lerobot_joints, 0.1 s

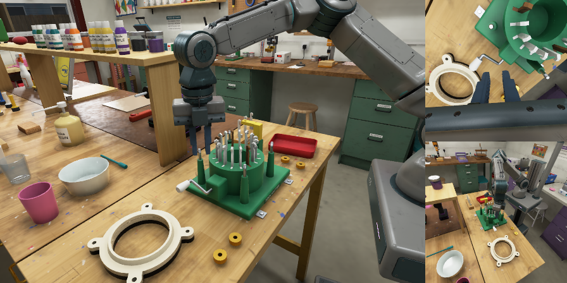R joints 23 50 72 90 -49 76 -67, 571 184 1033, 1 1 -100, -85 -53 -1, 20. Torso joints 532. Camera 316 643 1312, 39 -80 -44, -91 -42 -4
{"j1.pos": 23.1, "j2.pos": 50.1, "j3.pos": 71.8, "j4.pos": 90.2, "j5.pos": -48.8, "j6.pos": 75.5, "j7.pos": -66.5, "grip.pos": 18, "t1.pos": 532.2}

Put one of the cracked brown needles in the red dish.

{"j1.pos": 31.9, "j2.pos": 47.7, "j3.pos": 74.7, "j4.pos": 92.9, "j5.pos": -47.0, "j6.pos": 77.2, "j7.pos": -71.9, "grip.pos": 15, "t1.pos": 532.5}
